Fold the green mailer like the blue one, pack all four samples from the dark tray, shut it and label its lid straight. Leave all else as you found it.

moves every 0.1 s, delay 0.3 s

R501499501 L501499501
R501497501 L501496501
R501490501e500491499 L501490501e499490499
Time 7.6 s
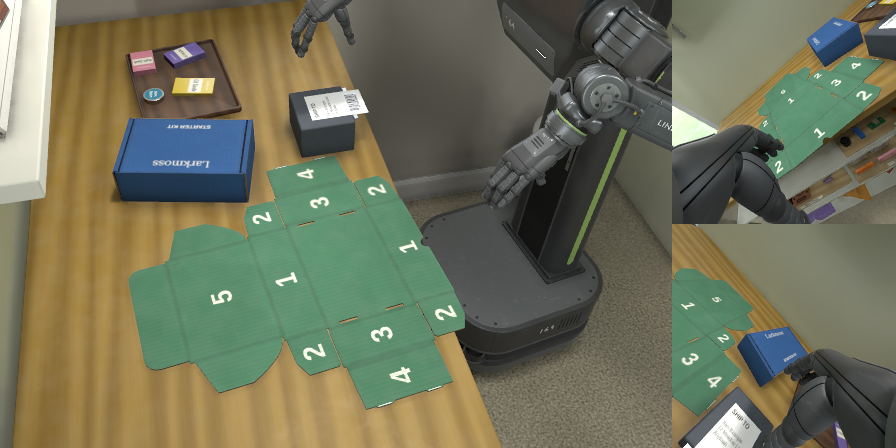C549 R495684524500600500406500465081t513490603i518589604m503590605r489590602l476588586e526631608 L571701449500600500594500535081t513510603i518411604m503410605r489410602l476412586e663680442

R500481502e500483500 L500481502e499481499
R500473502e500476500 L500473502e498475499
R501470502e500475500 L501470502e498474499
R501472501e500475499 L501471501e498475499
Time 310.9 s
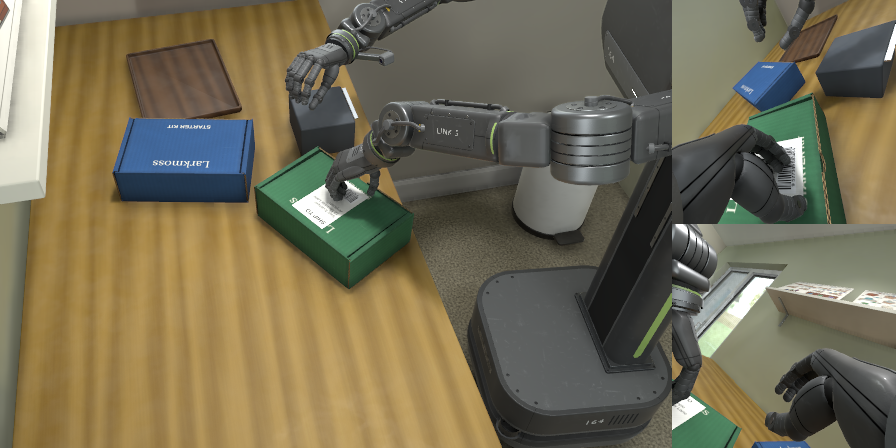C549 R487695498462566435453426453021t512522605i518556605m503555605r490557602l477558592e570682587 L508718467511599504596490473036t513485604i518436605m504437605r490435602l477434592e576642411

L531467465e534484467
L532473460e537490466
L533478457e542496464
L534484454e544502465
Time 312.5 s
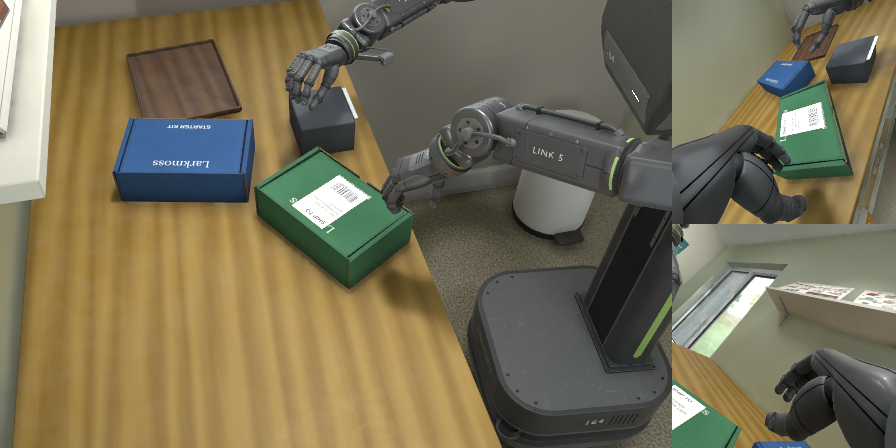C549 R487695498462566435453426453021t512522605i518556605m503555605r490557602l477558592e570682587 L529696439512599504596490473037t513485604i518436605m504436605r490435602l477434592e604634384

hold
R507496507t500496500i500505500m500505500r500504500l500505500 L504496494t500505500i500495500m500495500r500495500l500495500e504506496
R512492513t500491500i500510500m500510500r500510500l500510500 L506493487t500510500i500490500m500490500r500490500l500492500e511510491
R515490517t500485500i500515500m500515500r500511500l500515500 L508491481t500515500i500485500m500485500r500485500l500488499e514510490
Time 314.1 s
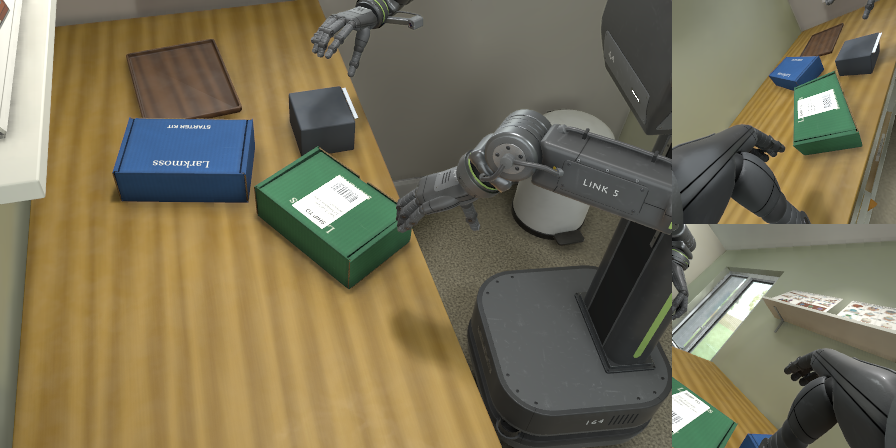C549 R501686515462566435453426453081t512489603i518589604m503590605r490590602l477587586e581673606 L536687419512599504596490473081t513510603i518414605m504410605r489410602l477414587e619641376

L501499500
hold
hold
hold
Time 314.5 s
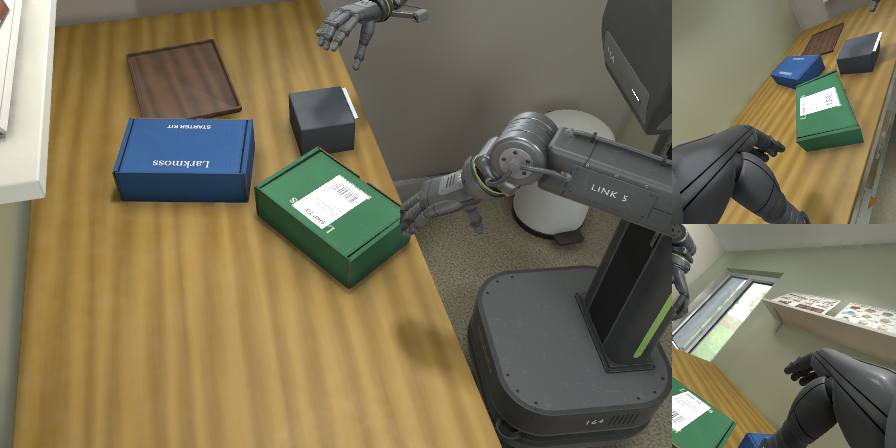C549 R503685517462566435453426453081t512489603i518589604m503590605r490590602l477587586e583672609 L536686417512599504596490473081t513510603i518414605m504410605r489410602l477415587e621641375

hold
R501500501
hold
hold
hold
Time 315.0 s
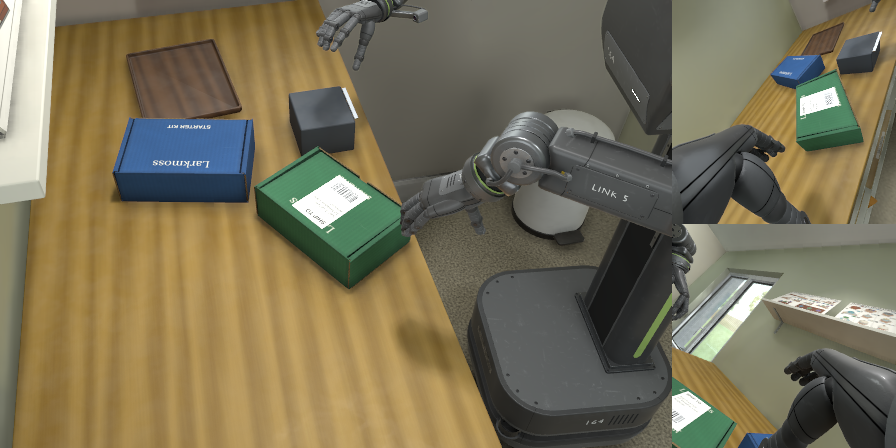C549 R503685517462566435453426453081t512489603i518589604m503590605r490590602l477587586e583672609 L536686416512599504596490473081t513510603i518414605m504410605r489410602l477415587e621642375

hold
hold
hold
hold
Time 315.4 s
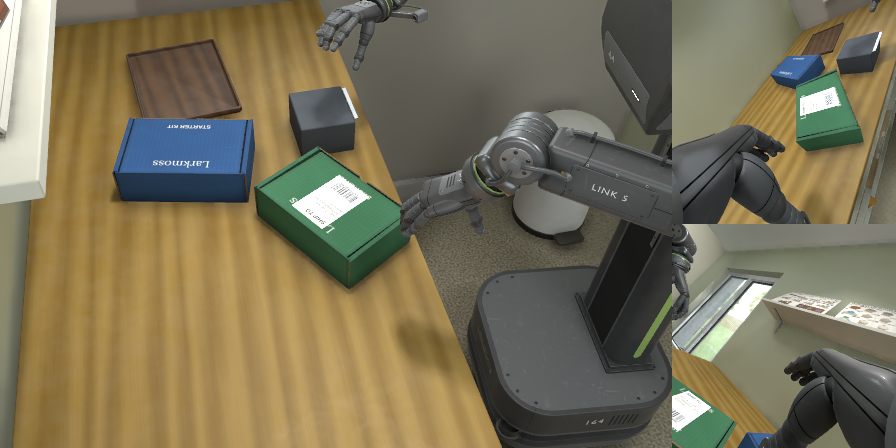C549 R503685517462566435453426453081t512489603i518589604m503590605r490590602l477587586e583672609 L536686416512599504596490473081t513510603i518414605m504410605r489410602l477415587e621642375

hold
hold
hold
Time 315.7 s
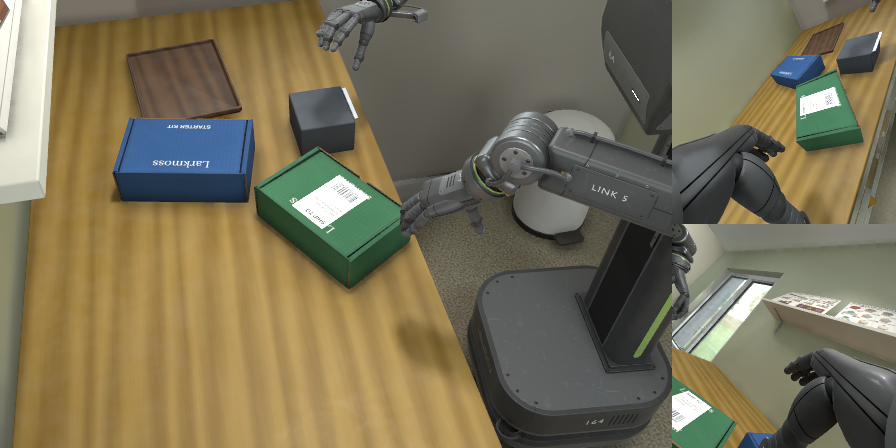C549 R503685517462566435453426453081t512489603i518589604m503590605r490590602l477587586e583672609 L536686416512599504596490473081t513510603i518414605m504410605r489410602l477415587e621642375

hold
hold
hold
hold
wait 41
done
